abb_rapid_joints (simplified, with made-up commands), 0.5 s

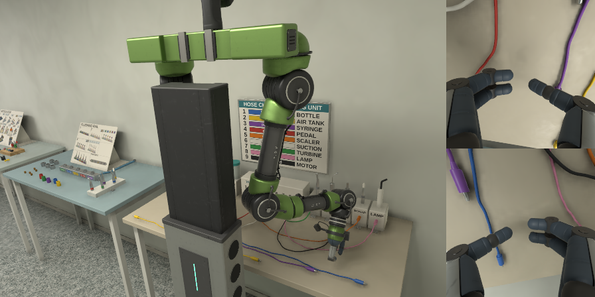R joints 36 -22 105 -19 -111 -38, 232 -360 39, 11 1 -99, 99 -1 11, 22, tips 0 -20 130, 12 18 130, -12 19 130. L joints 39 -18 103 -23 -109 -45, 239 379 42, 11 0 -99, -99 5 -11, 22, tips 0 20 129, 12 -19 131, -12 -19 130. Torso joints 828. Base. Camera -800 -602 866, 77 54 -33, 55 -83 -8
T_ROB_R: MoveAbsJ [35.7,-21.7,105.5,-19.5,-110.7,-37.9], v10, fine, tool0;
T_ROB_R: g_MoveTo 21.9;
T_ROB_R: Set_thumb [0.0,-20.4,129.8];
T_ROB_R: Set_index [11.5,18.3,130.4];
T_ROB_R: Set_middle [-11.5,18.8,130.4];
T_ROB_L: MoveAbsJ [39.2,-18.5,103.0,-22.7,-109.1,-44.6], v10, fine, tool0;
T_ROB_L: g_MoveTo 21.7;
T_ROB_L: Set_thumb [0.0,19.9,128.9];
T_ROB_L: Set_index [11.5,-18.7,130.6];
T_ROB_L: Set_middle [-11.5,-19.1,130.4];
Set_torso [827.7];
Set_base [0.0,0.0,0.0];

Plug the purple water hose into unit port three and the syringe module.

T_ROB_R: MoveAbsJ [35.8,-20.4,103.9,-19.5,-110.8,-38.0], v200, fine, tool0;
T_ROB_R: g_MoveTo 22.5;
T_ROB_R: Set_thumb [0.0,-19.9,129.4];
T_ROB_R: Set_index [11.5,18.8,130.5];
T_ROB_R: Set_middle [-11.5,18.6,130.3];
T_ROB_L: MoveAbsJ [37.4,-18.1,102.7,-22.3,-110.0,-42.9], v200, fine, tool0;
T_ROB_L: Set_thumb [0.0,20.1,129.1];
T_ROB_L: Set_index [11.5,-18.4,130.3];
T_ROB_L: Set_middle [-11.5,-18.5,130.5];
Set_base [-66.5,51.7,0.1];
